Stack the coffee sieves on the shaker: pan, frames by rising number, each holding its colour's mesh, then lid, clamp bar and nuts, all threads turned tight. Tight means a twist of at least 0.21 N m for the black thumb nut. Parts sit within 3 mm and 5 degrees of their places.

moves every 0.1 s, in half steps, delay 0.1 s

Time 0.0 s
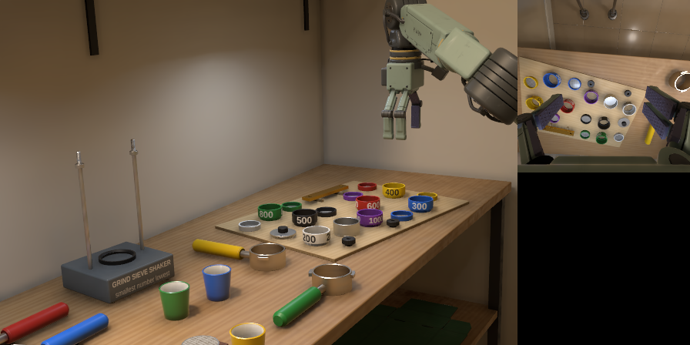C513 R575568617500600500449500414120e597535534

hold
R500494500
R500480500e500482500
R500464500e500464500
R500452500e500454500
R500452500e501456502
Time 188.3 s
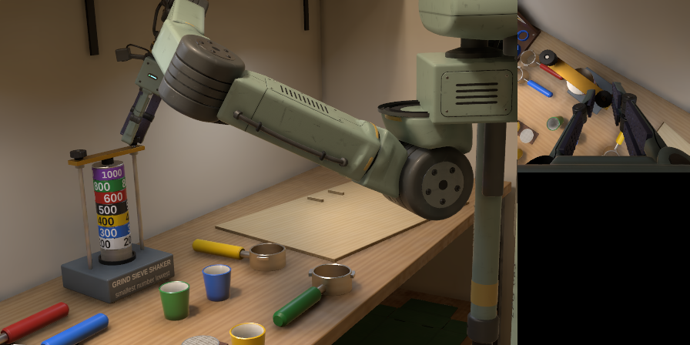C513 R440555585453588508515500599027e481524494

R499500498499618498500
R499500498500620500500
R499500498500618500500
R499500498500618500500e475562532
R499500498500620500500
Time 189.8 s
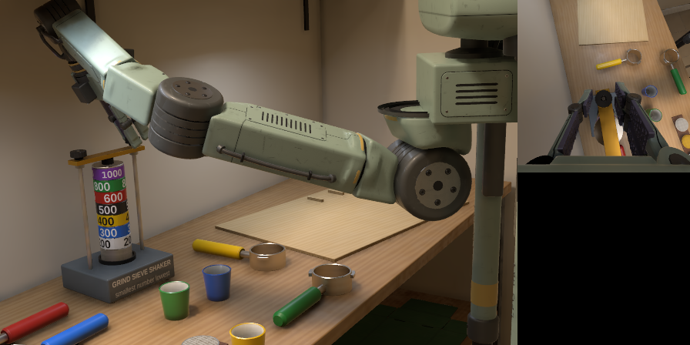C513 R440555585535588531568499427037e474537504

R501498497503392501500e530482391
R502496499502382499500
R503496501502384499500
R503500501500382500500
R500500500500386500500
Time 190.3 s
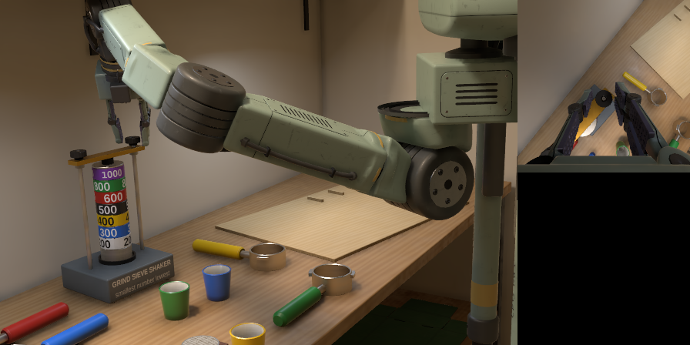C513 R440555585494589546599500515037e483528480

R500500500500390500500e541422522
R500500500500388500500e508460544
R501500502503388501500e476500566
R498498501501390502500e456526582
R499498503500402500500e452540587
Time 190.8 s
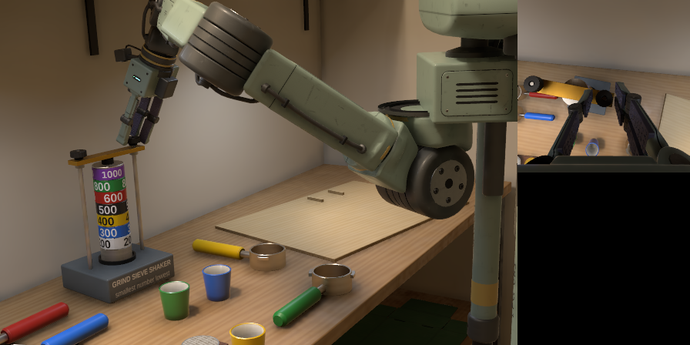C513 R440555585457588519540500592037e490513487

R501500502500428500480e460538573
R502502499500462500500
R501500497500496500500
R500500500500532500500e490526476
R500500500499564498500e478560452
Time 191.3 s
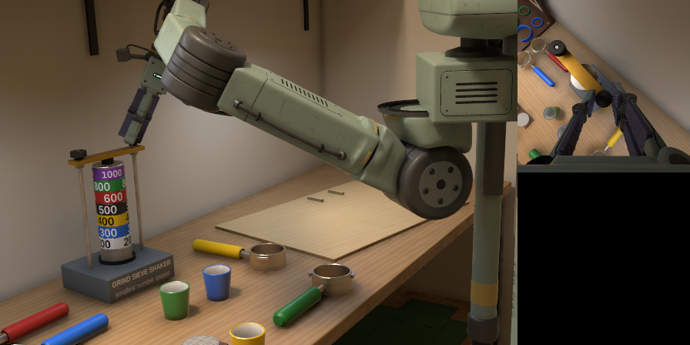C513 R440555585453588496489499599028e482520500

R499500498499592498500
R499500498500610500500e485580428
R499500498500618500500
R499500498498616501500e490566464
R499500498500616500500
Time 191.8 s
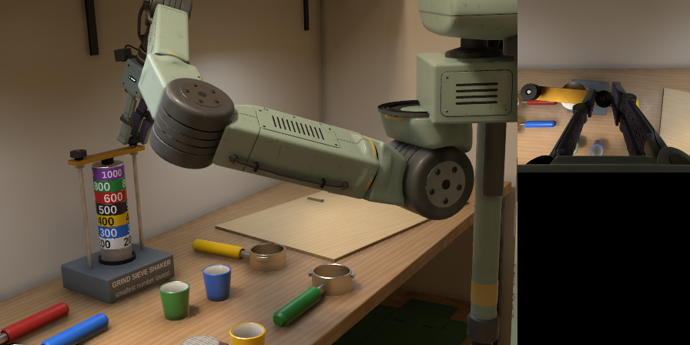C513 R440555585466588531566499575027e478538485

R499500498500618500500
R500500500501616502500
R500500500501618502500
R500500500500620500500e485488584
R500500500501612502500e495458585
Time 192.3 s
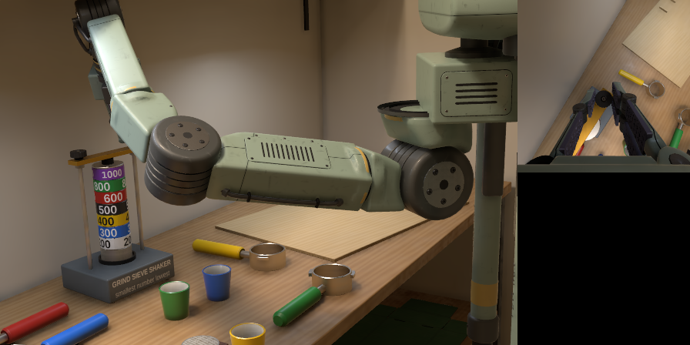C513 R440555585511588546598499479027e473549492

R500500500501594502500e504442577
R500500500501568502510e510448559
R499500498501538502500
Re506482506
R500500500499500503500
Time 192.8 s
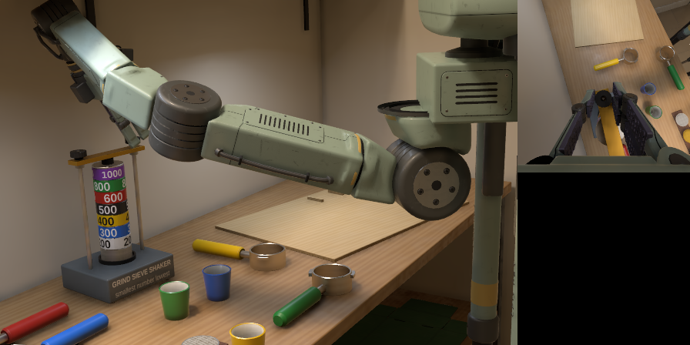C513 R440555585540588527558499418032e473539509

R500500500
hold
hold
hold
hold
R500500500500472500500
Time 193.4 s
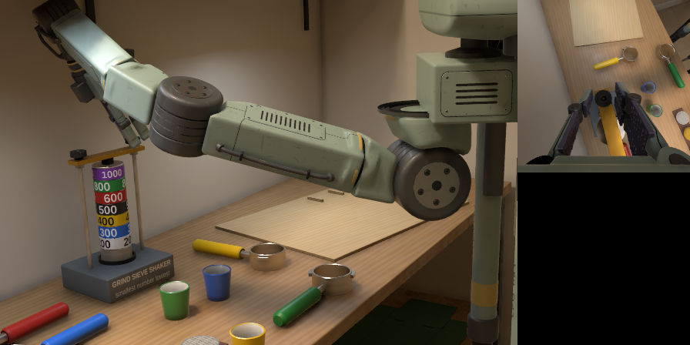C513 R440555585539588527558500418037e474537509

R500500500500440500500
R501498497500412500500
R502496499500392500500
R502496499503384501500
R501498497503382501500
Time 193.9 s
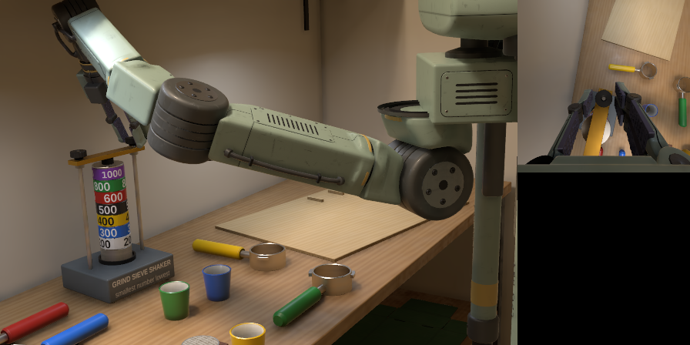C513 R440555585517589543593499464037e477535490

R502500499502382499500
R501500502502384499500
R501500502500388500500e552408513
R502498499500394500500e521448534
R500500500502394499500e488488554
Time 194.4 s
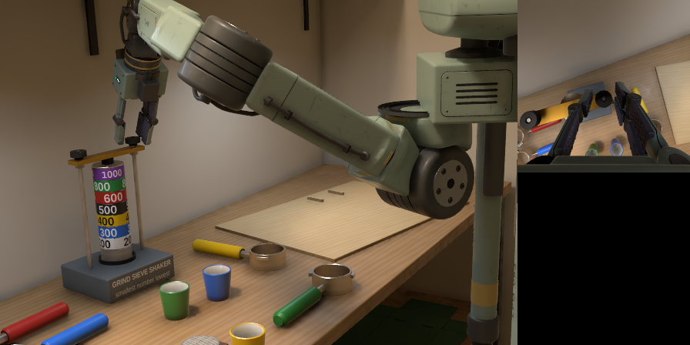C513 R440555585470588536577500563037e491514480

R498500501502388499500e462516577
R498498501500398500500e453534584
R501498502498416501480e456540582
R500500500500446500500e471532557
R500500500500478500500
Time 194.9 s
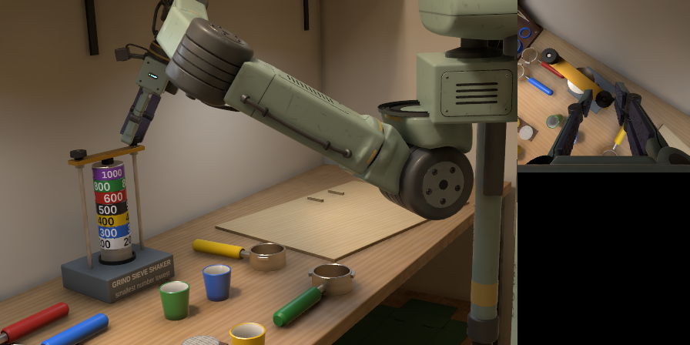C513 R440555585453588499497499600035e483518498

R501502497500514500500
R500502500498548501500e484542461
R500502500500580500500e476570440
R499502498499602498500
R499502498499616498500
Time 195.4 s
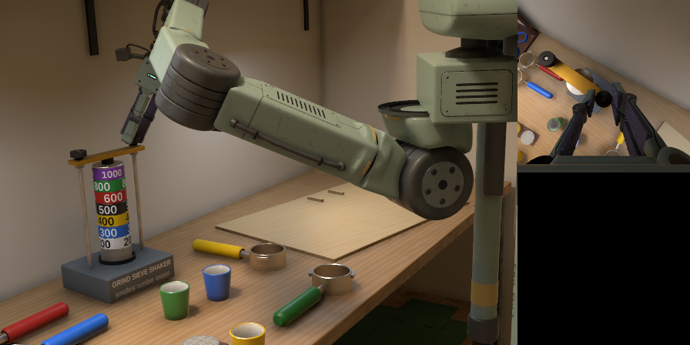C513 R440555585454588509518499598027e479527494

R499502498500616500500
R499502498500618500500
R499502498500618500500
R499502498498618501500
R499502498500618500500
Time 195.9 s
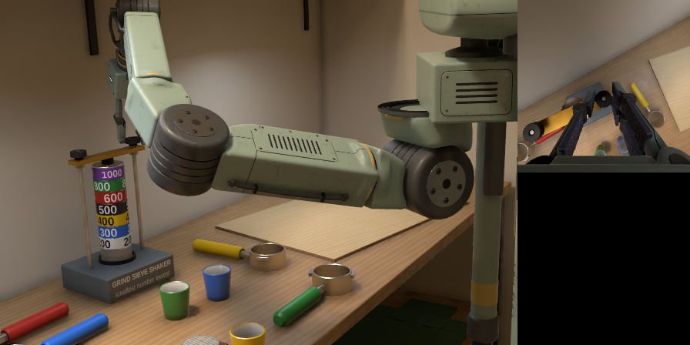C513 R440555585486588545595499532027e476546484

R500502500500620500500
R500502500500618500500e490472588
R500502500500604500500e502446581
R499502498501584502510e507442570
R499502498501554502500e509456546
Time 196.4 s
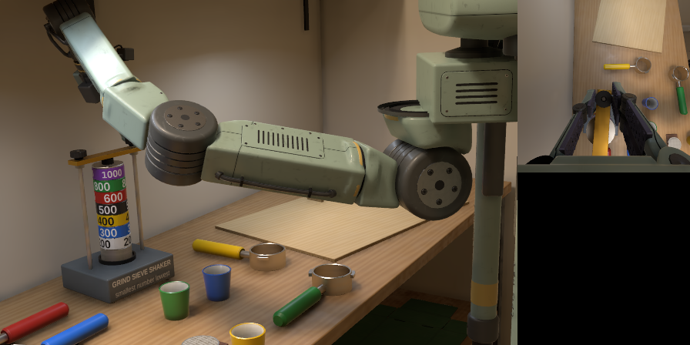C513 R440555585531588535576499435027e472544503

hold
R500498500500484500500e509478472
R500498500500452500500
R501498497498422501500
R502500499500402500500e522492393
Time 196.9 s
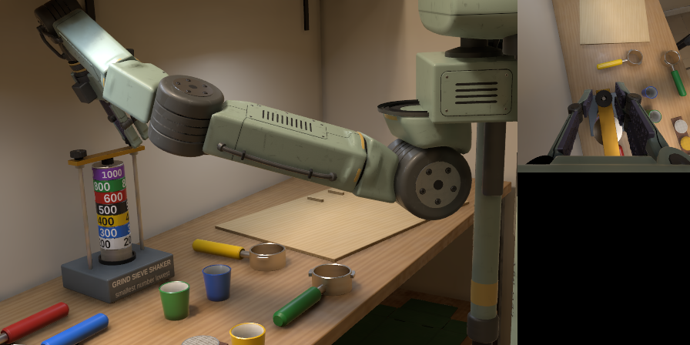C513 R440555585534588532570499429037e475536503

R500498500501390502500
R500496500503382501500
R502496499503382501500
R502500499502380499500
R501500502502384499500e559404502
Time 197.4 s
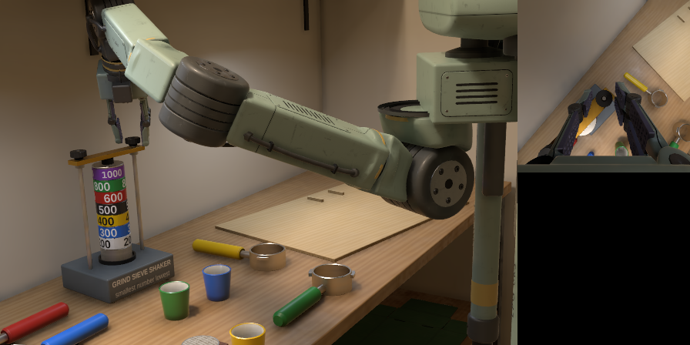C513 R440555585492589546598500518037e485526479

R501500502500394500500e530440526
R500500500500394500500e497476546
R500498500500390500500e470506567
R501498502501390502500e454528583
R501498502501404502500e454540586
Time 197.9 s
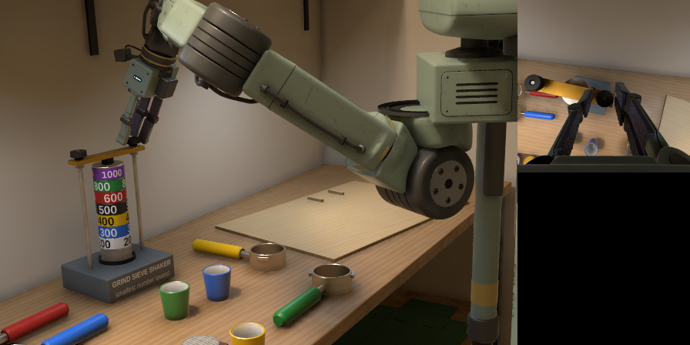C513 R440555585457589517538500593037e489513487

R500500500500430500480e462538569
R500502500500466500500
R500502500500502500500
R502500499499536498500e490528471
R502500499499566498500e479560450
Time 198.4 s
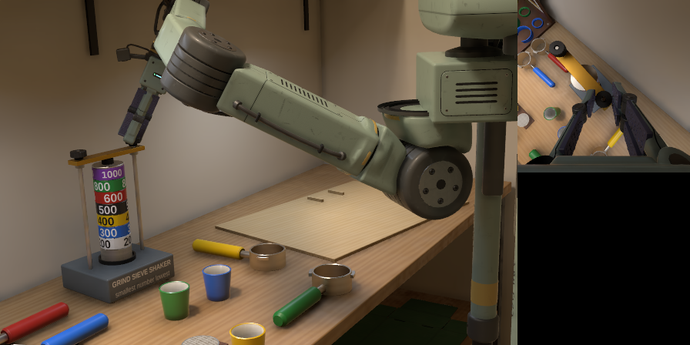C513 R440555585453588496490499600028e482520500

R502502499500594500500
R501500497500610500500e486578429
R501502497500620500500e491574438
R501500497499620498500
R501500497499618498500
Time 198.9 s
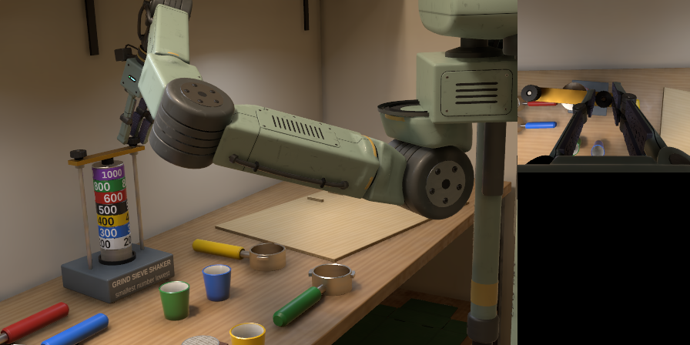C513 R440555585465588532567500574027e478538485

R499500498500620500500
R499500498500618500500
R499500498500618500500
R499502498500618500500e485488584
R499502498502610499500e495458585
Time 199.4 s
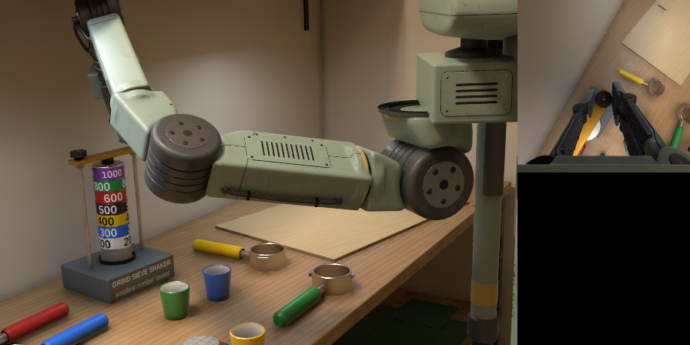C513 R440555585511589545597499476027e473549492

R499502498500592500500e506444576
R499500498500566500510e510448559
R499500498499532503500
R499500498499498503500e507478489
R500500500500464500500e510482447
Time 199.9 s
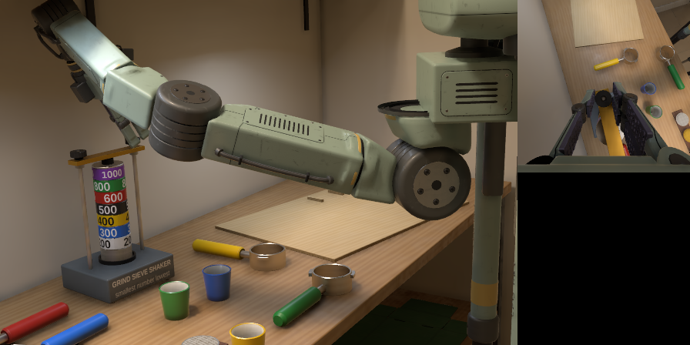C513 R440555585539588527558500419032e473538509

R500498500500434500500
R499500498500408500500e519494393
R502498499500394500500
R502498499500382500500
R503496501503380501500
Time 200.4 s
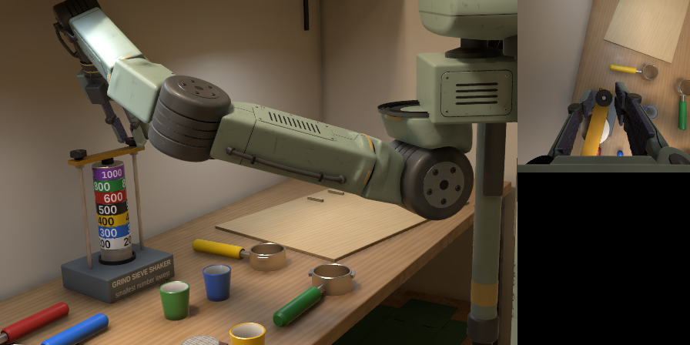C513 R440555585516589543594499467037e478534489

R501498502503380501500
R501498502502384499500
R502500499500390500500e541426517
R502500499500394500500e508466537
R498500501502392499500e479496559
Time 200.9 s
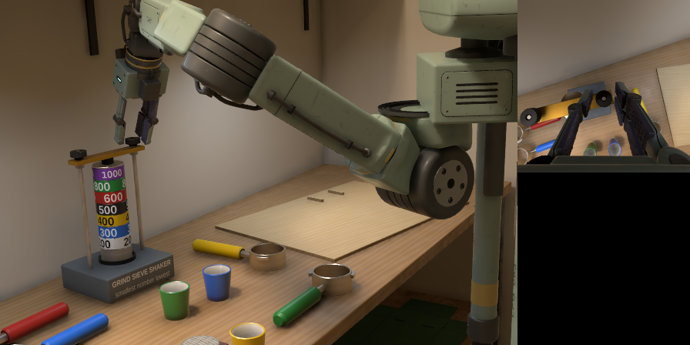C513 R441555585469589535575500566037e492514480

R499498503500388500500e458520581
R501498502501400502500e452536587
R501500502501420502480e459540579
R500500500500454500500e476528549
hold
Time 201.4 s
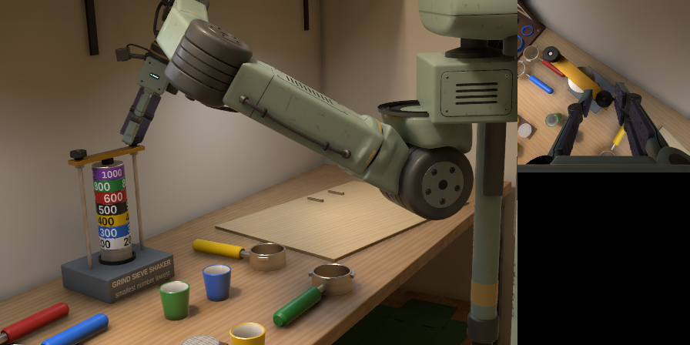C513 R440555585453588498495499600037e483519498

hold
hold
hold
hold
R500500500500528500500
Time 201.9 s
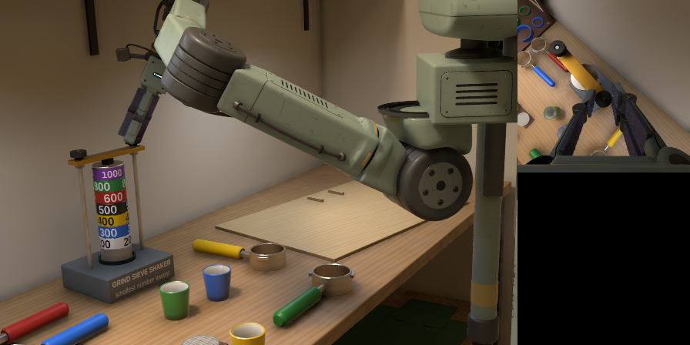C513 R440555585453588495488499599027e482520501

R499502498500558500500e480552451
R499502498499588498500e474578434
R499502498499606498500
R499502498500616500500
R499502498500618500500
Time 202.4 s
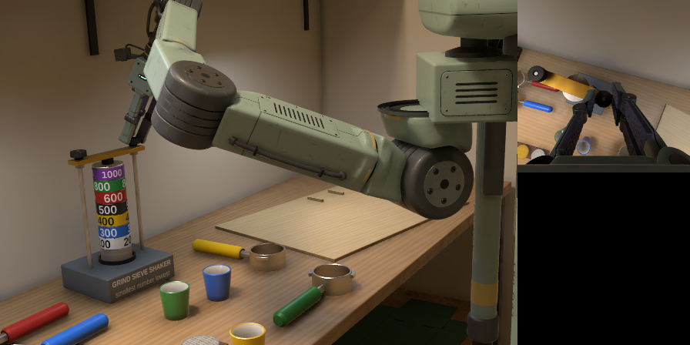C513 R440555585458588521544499590027e478533488

R499502498500618500500
R499502498500616500500
R499502498500616500500
R499502498500620500500
R499502498500616500500e483496580
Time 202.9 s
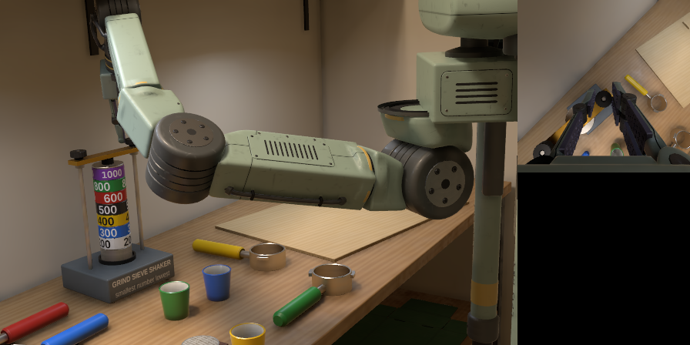C513 R440555585499588547600499504027e474548487

R499502498500614500500e493462586
R499502498500598500500e504444577
R499502498500574500510e510444564
R499502498499542503500
R500500500499510503500e506476506
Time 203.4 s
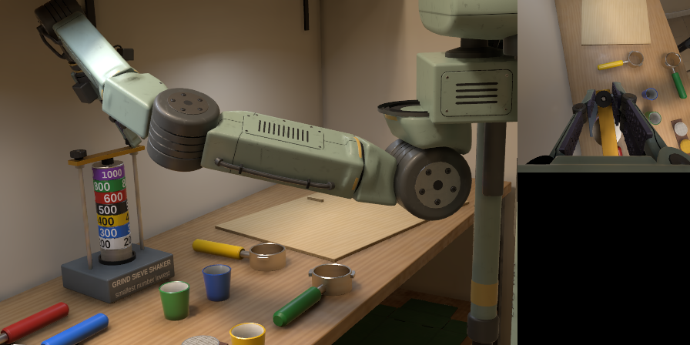C513 R440555585537588530563499423029e473540507

R500500500498474501500e510482459
R500498500500442500500
R501500497500416500500
R501498497500396500500e526486391
R500498500500388500500
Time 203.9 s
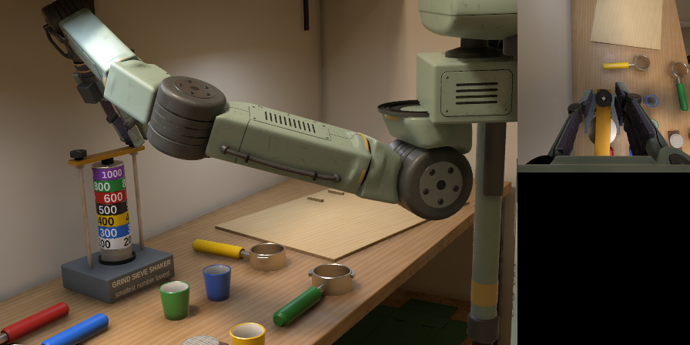C513 R440555585526589539583499445037e476536495

R501496502503384501500
R503498501503380501500
R502498499502384499500
R500500500500388500500e553410510
R500500500500394500500e522448533
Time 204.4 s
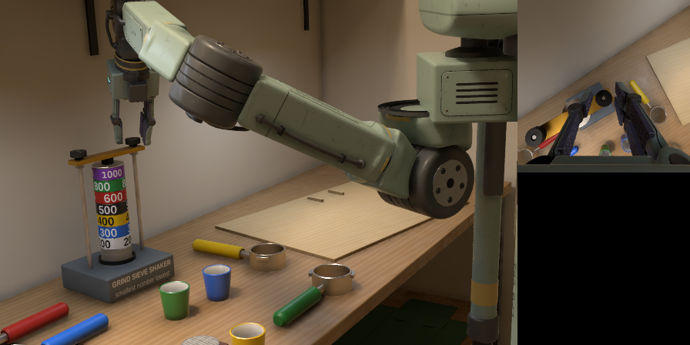C513 R440555585479588542589500545037e489519478

R501500502502394499500e490486553
R501500502502388499500e464514575
R501498502500396500500e453532584
R499498503500410500480e454542586
R500500500500440500500e469534561
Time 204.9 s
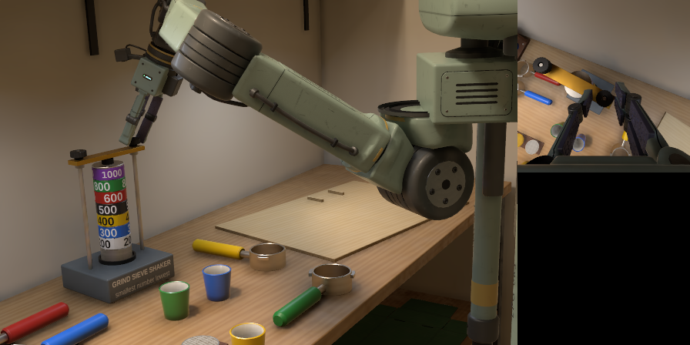C513 R441555585454588507514499599037e486516493

hold
R499500498498512501500
R499500498498546501500e486538464
R499500498500576500500e477568442
R499500498499600498500
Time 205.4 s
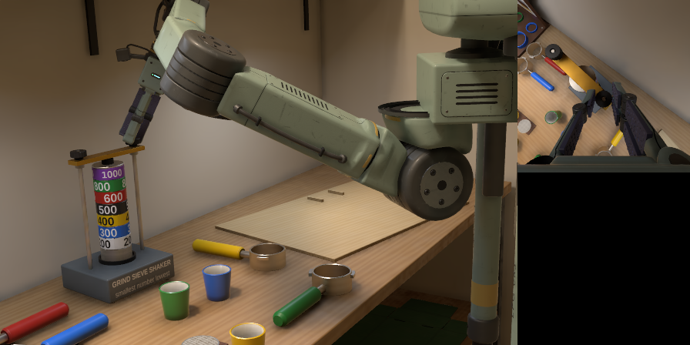C513 R440555585453588501502500600027e481523497

R499500498500612500500
R499500498500618500500
R499500498500618500500
R499500498500618500500
R499500498500618500500
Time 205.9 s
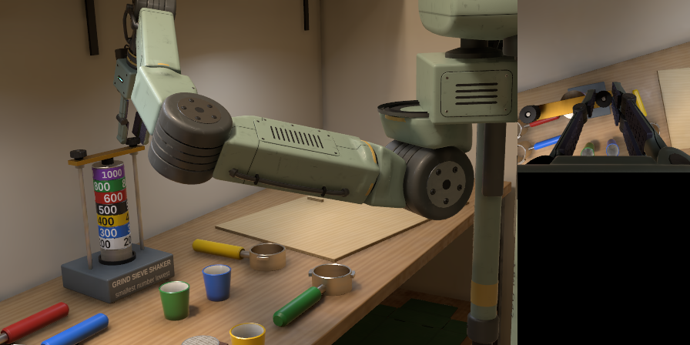C513 R440555585476589540585500553027e477542483

R499500498500620500500
R499500498500620500500
R499502498500618500500e489476583
R499502498502606499500e499450580
R499502498500588500510e508440572
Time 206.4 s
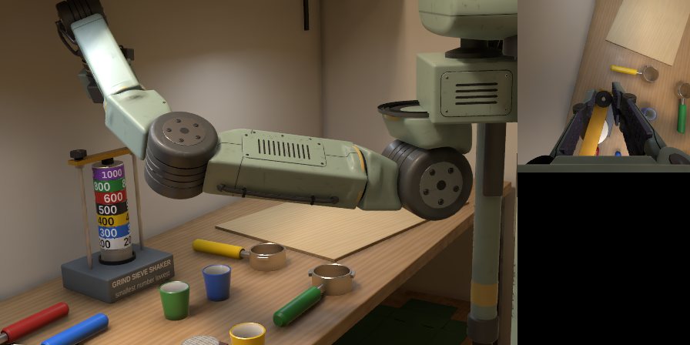C513 R440555585523589540587499451026e472547498

R499500498500556500500e511454549
hold
R500500500501488502500e505480478
R500500500499458503500
R499498498498428501500
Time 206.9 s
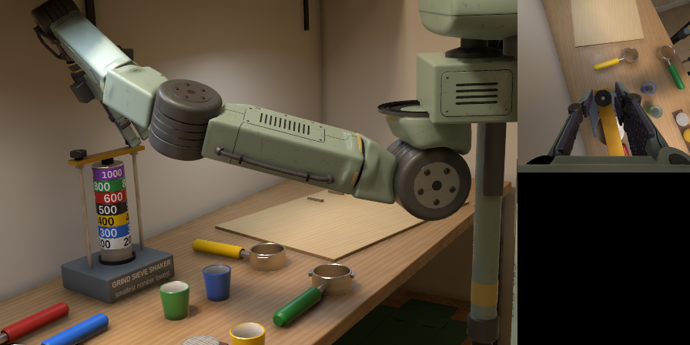C513 R440555585538588529561500421037e474538507

R500498500500408500500
R500500500502394499500
R502498499502390499500
R502498499502390499500e548444432
R503498501501394502500
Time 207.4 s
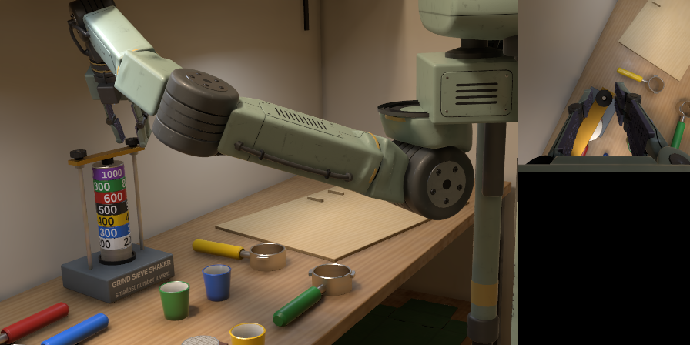C513 R440555585505589546600499491037e481531483

R503500501500394500500e536446486
R502500499500394500500e507480512
R499500503502394499500e481508535
R499500503502392499500e464522561
R501500502500392500500e455532585
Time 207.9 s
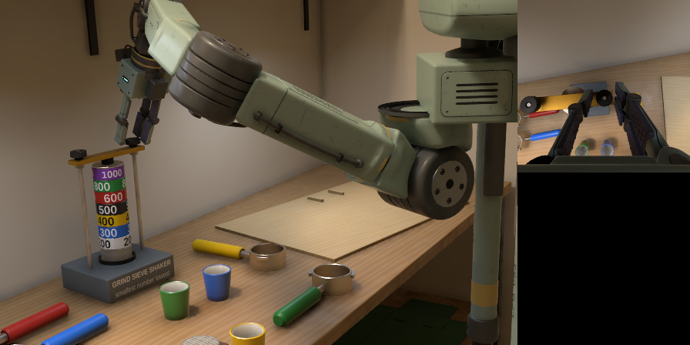C513 R440555585464588530564500577037e486521482

R500500500500388500500e469512600
R498500501500394500500
R500498500498414501500
R503498501498440501480
hold
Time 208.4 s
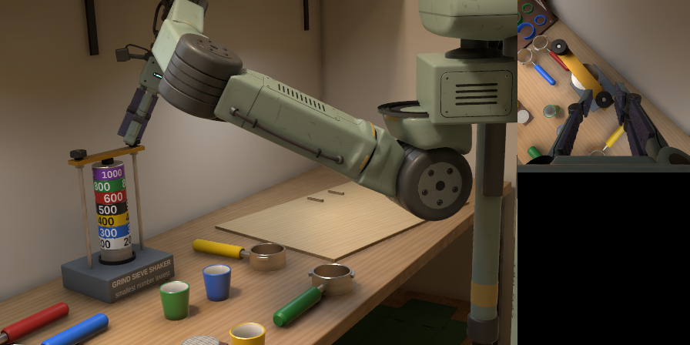C513 R440555585454588490478499598037e481522504

hold
R499500498500500500500
hold
hold
hold
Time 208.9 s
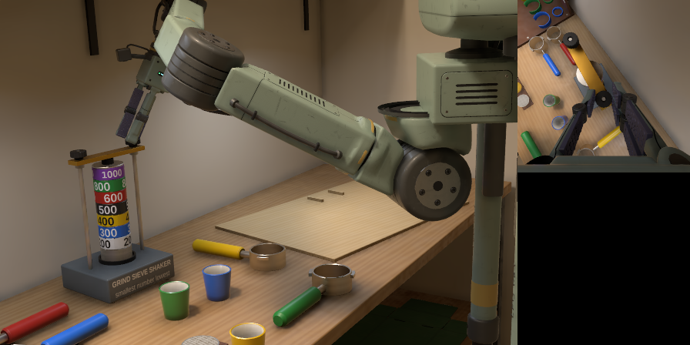C513 R440555585456588484466500594027e481520507

hold
R501500497500524500500
R501500497500550500500
R501500497500572500500e492530432
R501500497499586498500
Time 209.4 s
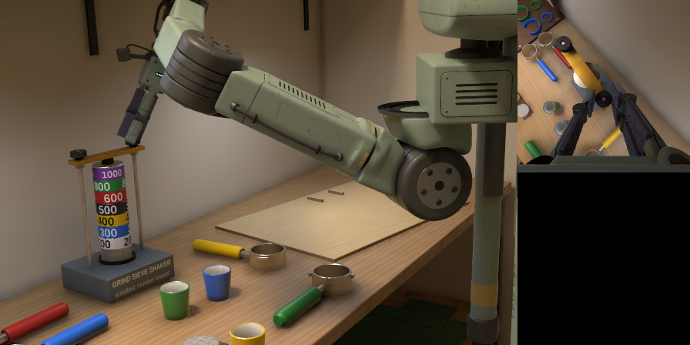C513 R440555585453588492483499599027e481521502

R501500497499596498500
R501500497500596500500
R501500497500582500500
R501500497500568500500
R501500497500558500500
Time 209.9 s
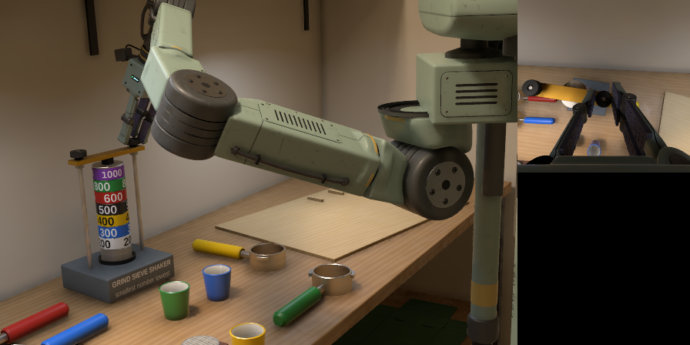C513 R440555585462588528558500582027e479534485

R501500497500552500500
R501500497500550500500e491536496
R501500497500550500500
R501500497500550500500
R501500497498552501500
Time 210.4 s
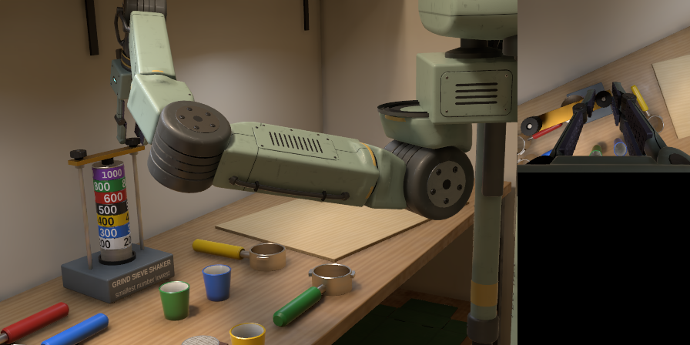C513 R440555585479588542589500545027e477544483

R501500497498552501500
R501500497498550501500
R499500498498550501500
R499500498500550500500
R501500497500550500500
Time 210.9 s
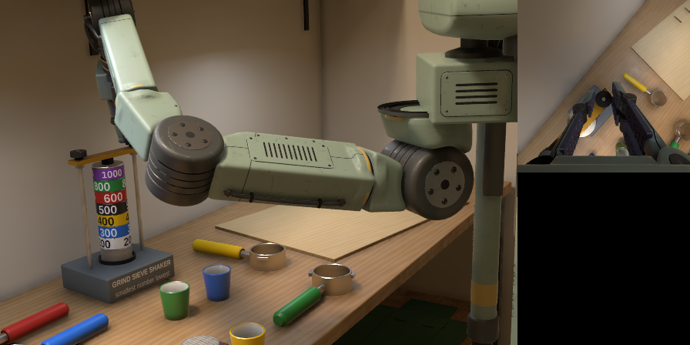C513 R440555585500588547600500501027e474549487

R501500497500550500500
R501500497498552501500e496486533
R499500498498550501500e500470531
R500500500500484500500e501508490
hold
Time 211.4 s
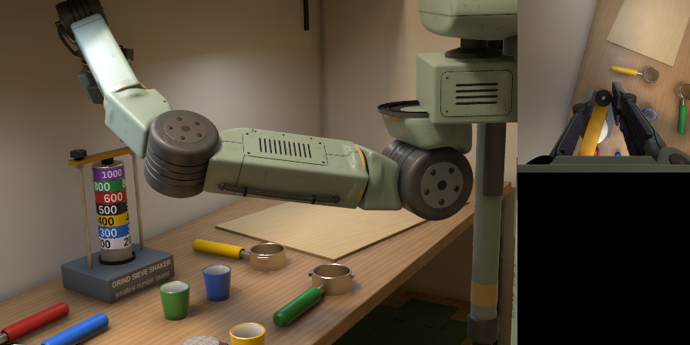C513 R440555585520588542591500457027e473547495

hold
hold
hold
R501500502502510499500
R502500503502518499500e499490510
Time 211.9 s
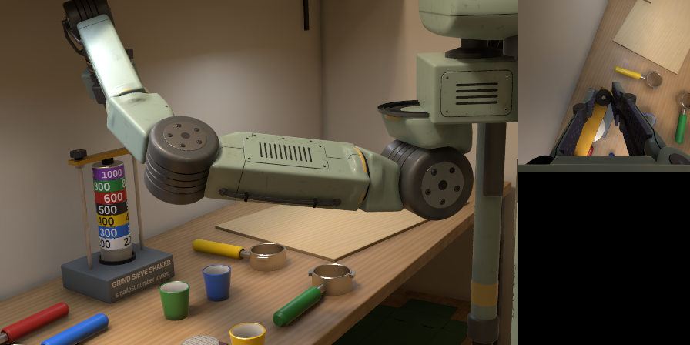C513 R440555584513588545596500472026e473550493

R502500503500522500500
R502500503500520500500e502482511
R502500503500514500500
hold
hold
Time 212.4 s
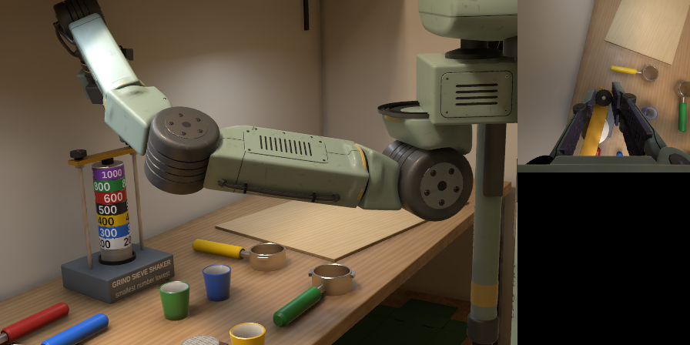C513 R440555585520588543591500458026e473547495

R501500502500502500512
R501500502500500500500
hold
R500500500
hold
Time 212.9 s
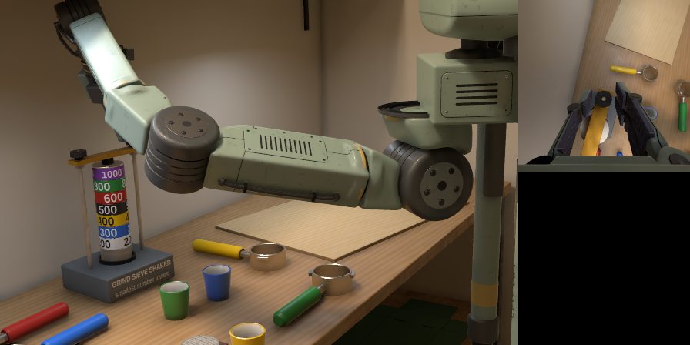C513 R440555585520588543591500458038e473547495

hold
R500488496507500496500
R500476488515500493500
R510474482522500489500
R526480477523500488500
R539488472516500492500
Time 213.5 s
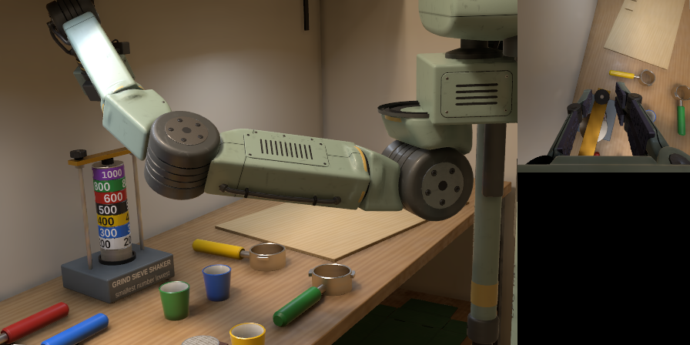C513 R441551583524583551591500458038e473549492

R548496467506500499531
R563502462500500500500
R579510457497502499500
R586514457496502500500
R587516459
